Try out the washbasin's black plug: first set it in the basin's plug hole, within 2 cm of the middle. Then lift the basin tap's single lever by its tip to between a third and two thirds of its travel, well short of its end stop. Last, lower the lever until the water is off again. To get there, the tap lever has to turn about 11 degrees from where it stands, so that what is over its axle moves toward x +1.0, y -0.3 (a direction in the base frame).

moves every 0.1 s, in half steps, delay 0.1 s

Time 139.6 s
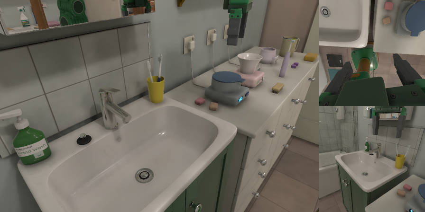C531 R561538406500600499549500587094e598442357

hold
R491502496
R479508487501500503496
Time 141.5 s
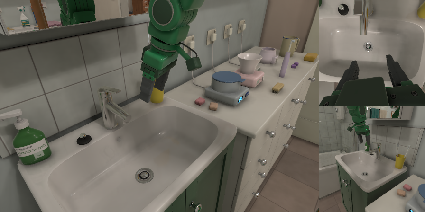C531 R494564370472595517550499587064e560458331

R410536456505500513500
R406536461505500513496
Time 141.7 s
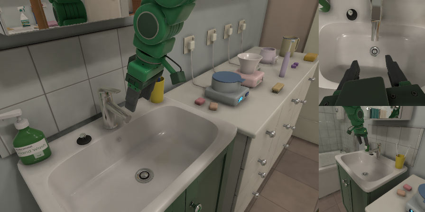C531 R484568365469593519550499587060e553462327

R404536471505498513500
R403536479505498513496
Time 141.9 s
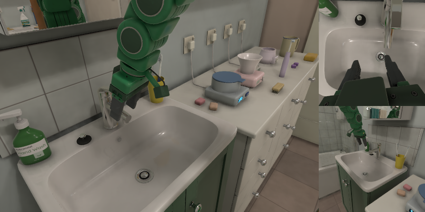C531 R474572362465591521550499586056e546467323

R406540498507498514500
R407536520506498516497
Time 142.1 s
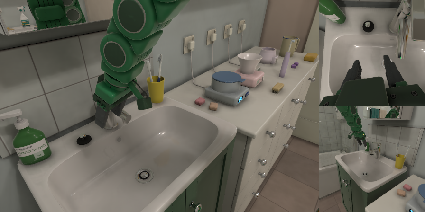C531 R464577360462590523550499587052e539472321

R422528537505498515500
R446528547504498510496
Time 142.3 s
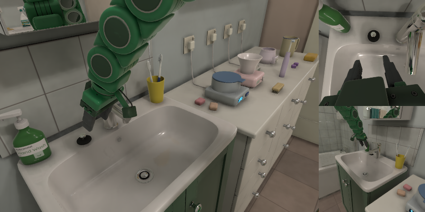C531 R454580363457587524549500587049e532478322

R464518546505498509500
R475514533
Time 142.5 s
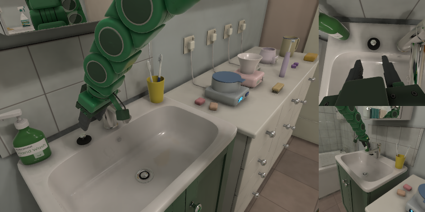C531 R450583368455585526549500587045e528482326

R488512519
R496506509501500503500
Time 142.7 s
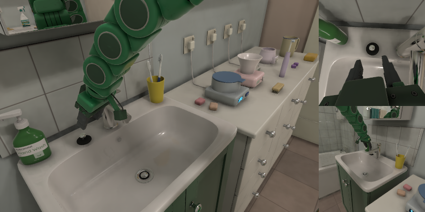C531 R447585371453584526548500587045e526485329

hold
hold
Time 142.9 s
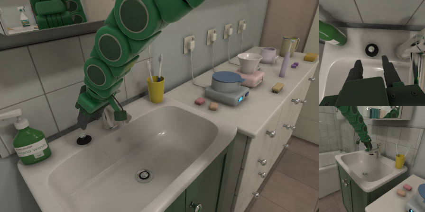C531 R447585372453584526548500587045e526485330

R500498500
hold
R500498500
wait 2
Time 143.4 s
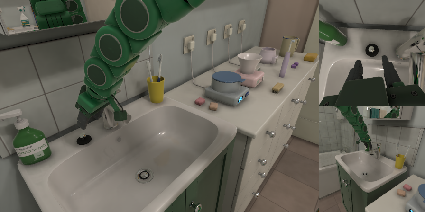C531 R447585372452584527549500587045e526485330

R499500502
R494510504
R486522507
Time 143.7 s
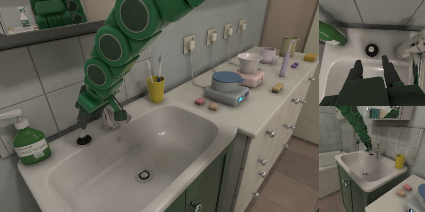C531 R447585372452584527549500587045e526485330

R476540512
R468552515
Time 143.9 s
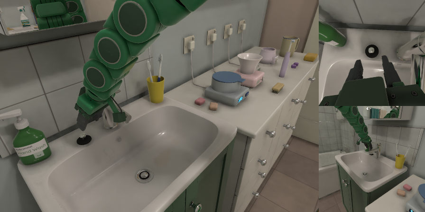C531 R446587373453584527549500587045e524487331

R467556517
R469550517
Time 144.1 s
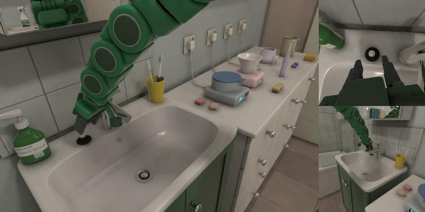C531 R442593374453584527549500587045e521492333

R473538513
R481530509
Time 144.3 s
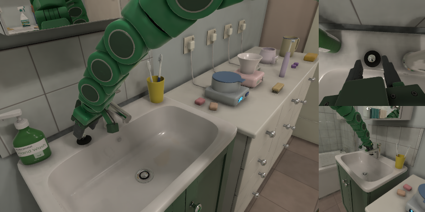C531 R439598376453584527549500587045e517498336

R487524505
R490518504
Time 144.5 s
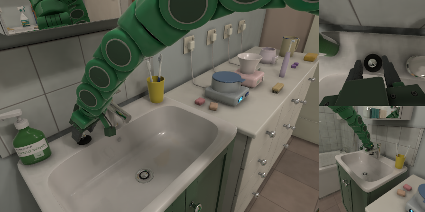C531 R437602377453584527549500587045e515501337

R493508501
R497500501
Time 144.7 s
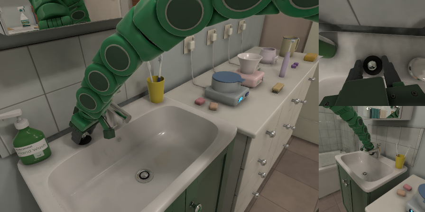C531 R436604378453584527549500587045e514503338

hold
R500500500500500500460
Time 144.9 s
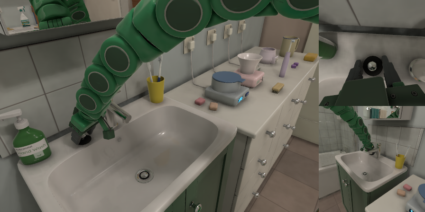C531 R435604378453584527549500587045e514504338

R500500500500500500460
R500500500500500500461
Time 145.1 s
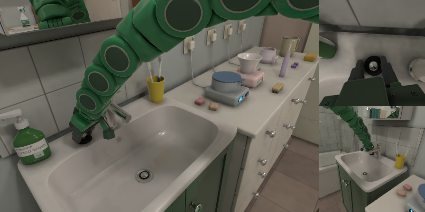C531 R435604378453584526549500587032e514504338

hold
hold
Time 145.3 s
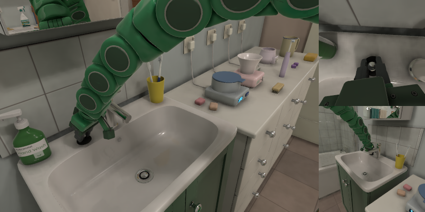C531 R435604378453584527549500587020e514504338

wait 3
R504486495500498500500
R512472488500496500500
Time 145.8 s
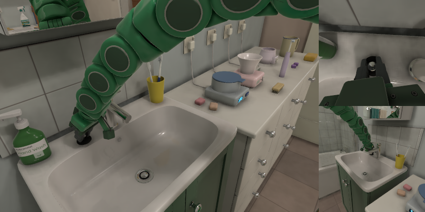C531 R436604378453584526548500587020e514504338

R531470472500490500500
R553482457500484500500
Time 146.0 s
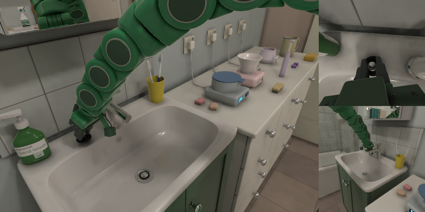C531 R437600376451584525546500589020e515500337

R562502450500480500500
R566518450501478498500
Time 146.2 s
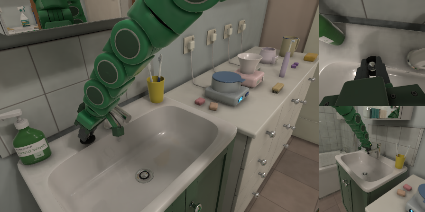C531 R443599371450584522540500592020e519495337

R567530454501476498500
R568540461501474498500
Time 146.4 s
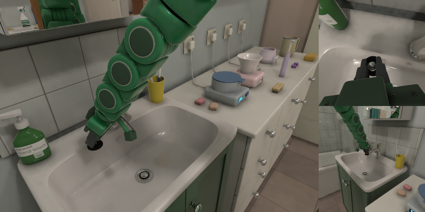C531 R450601365448583518532500595020e524492338

R576550469499470497500
R579554483501468498500
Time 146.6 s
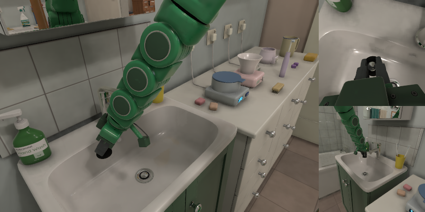C531 R457606361446584513522499597020e528492342

R586560501501466498500
R582556521498464499500
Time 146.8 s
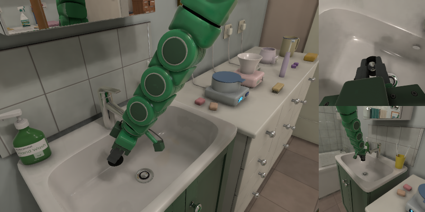C531 R466612359446584506510499599020e533495351

R578552537498466499500
R561540545500472500500
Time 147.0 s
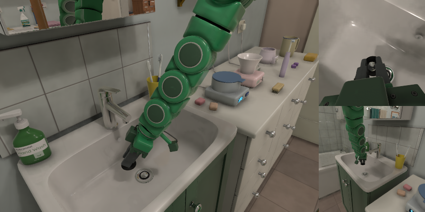C531 R475618362445584498497500600020e541500364

R550532540501478498500
R535528530501486498500
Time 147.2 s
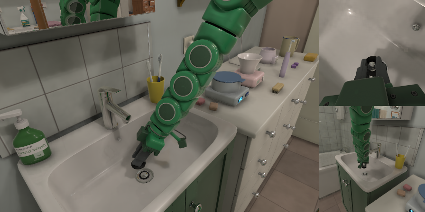C531 R481622366445583493487500599020e549506377

R522522520501492498500
R511514511
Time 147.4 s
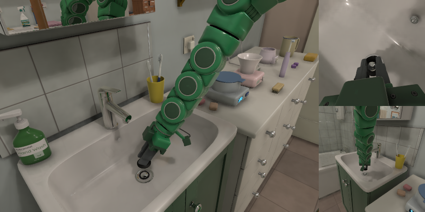C531 R485625369446584491483500598020e553509383

hold
R500500500
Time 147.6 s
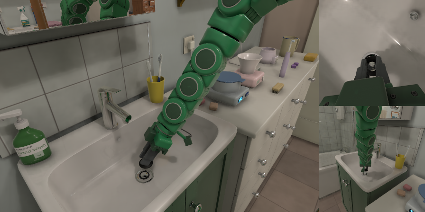C531 R486626370447584490481499598020e554511385

hold
R498502499
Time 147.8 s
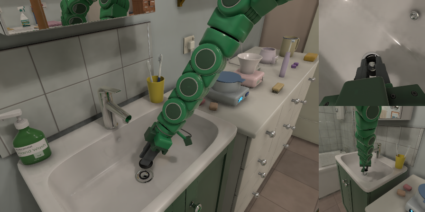C531 R486626370447584491481499598020e554511385

R497512497
R493526495
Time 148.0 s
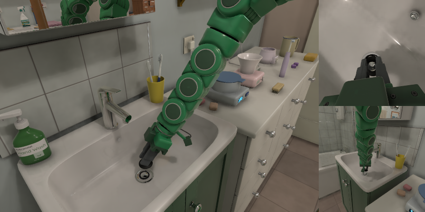C531 R485627369447584491482499598020e554511385

R490538492
R490542492
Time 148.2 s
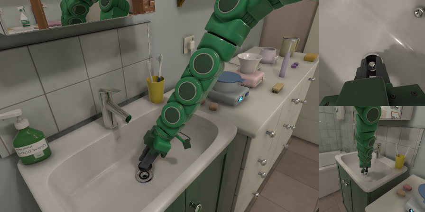C531 R484630369447584490482500598020e553513385

R493534495
R496524498
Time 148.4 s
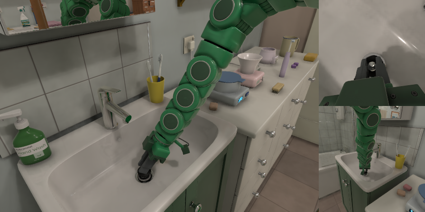C531 R483635368447584490482500598020e550518385

R500518500
R500516500
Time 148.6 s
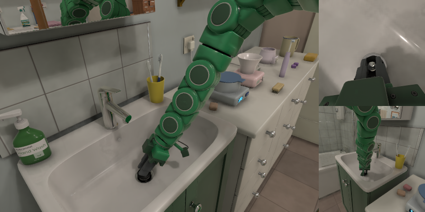C531 R483637368447584490482500598020e549520385

hold
hold
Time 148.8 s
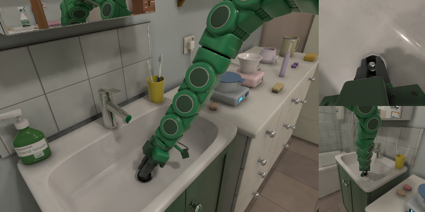C531 R483638368447584491482499598020e549522386

R500500500
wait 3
R500500500500500500525
hold
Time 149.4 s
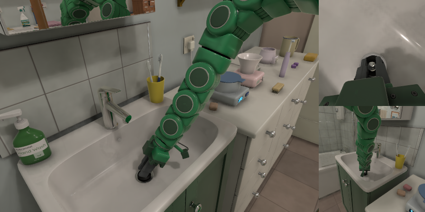C531 R483638368447584491482499598020e549522386

hold
hold
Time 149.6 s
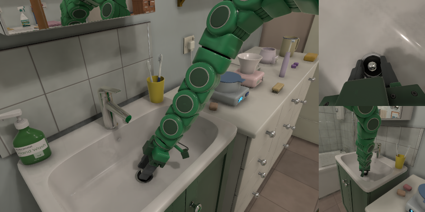C531 R483638368447584491482499598044e549522386

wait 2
R502486501
R503470503497502501500
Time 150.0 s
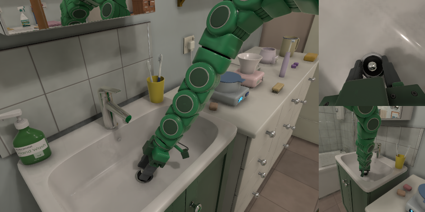C531 R483638368447584491482499598044e549522386

R507446505499508502500
R508424508499516502500
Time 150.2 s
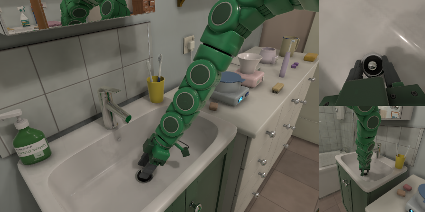C531 R484635368446584490482500598045e550519386

R509406510498524504500
R509402510498528506500
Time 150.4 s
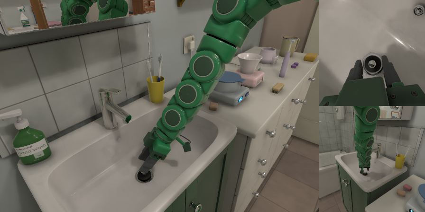C531 R484627369445583494488500599045e552511383

R508400512500532506500
R505400513500534504500
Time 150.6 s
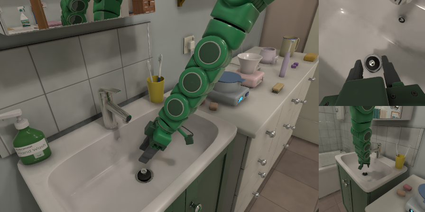C531 R485617370443582499498500600045e555501378

R502402510500534504500
R501406509500534506500
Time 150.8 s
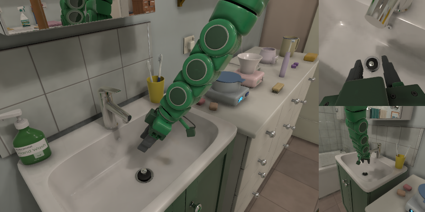C531 R486606372442581507511500599045e556491370

R494408510501534507500
R487410510502536505500
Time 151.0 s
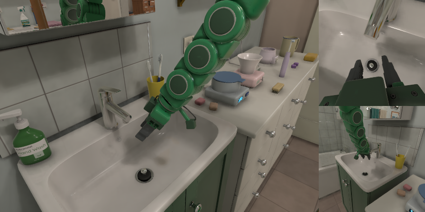C531 R486596373441580514524500597045e558482360

R479412509502536505500
R474412511502534505500
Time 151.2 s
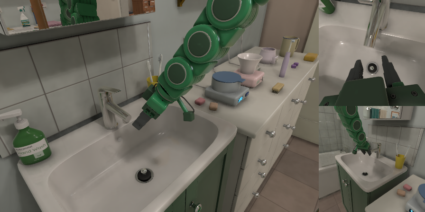C531 R485586374442578523536500593045e557475349

R469418511503532503500
R464420509505532504500
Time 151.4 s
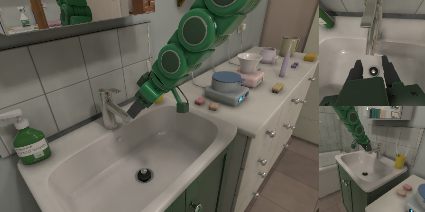C531 R483577375444577530548500588045e556470336

R467432506503528503500
R468442508502524505500
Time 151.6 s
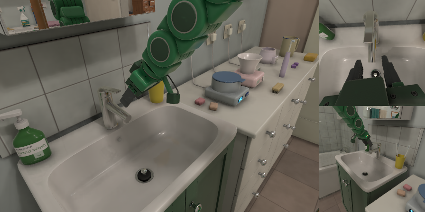C531 R479568377447576538558500581045e553468323

R476460512503516503500
R483476510502508501500
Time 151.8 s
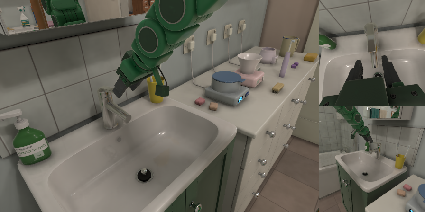C531 R476562377450575543566500575045e550469314

R489488506
hold
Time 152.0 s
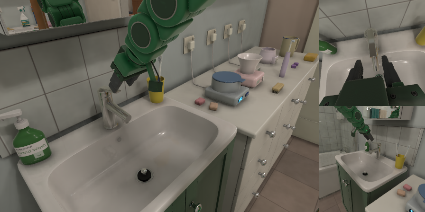C531 R473559379451574546568500573045e548470311

hold
hold
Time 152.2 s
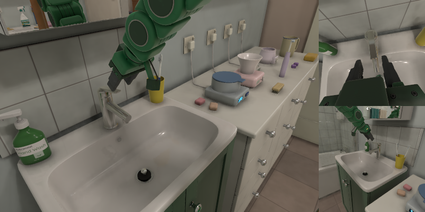C531 R473558379451574546568500573045e548470312

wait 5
R495510507
R488520512
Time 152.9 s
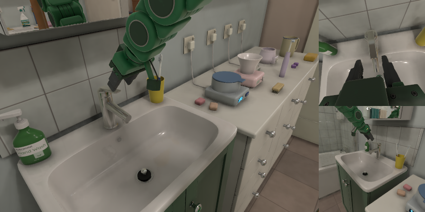C531 R473559379451574546568500573045e548470312

R483528519
R480534522
